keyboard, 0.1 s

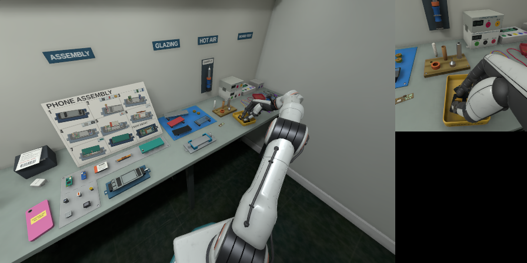R 323 551 790, -58 81 -4, -8 0 100, 4, tips 21 48 177, 22 85 178, 9 62 106, -14 57 94, -31 55 85. Camera 581, 0 65 76, 100 0 0

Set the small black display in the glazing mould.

> a2 r12 thumb 0 -2 0 index 0 2 0
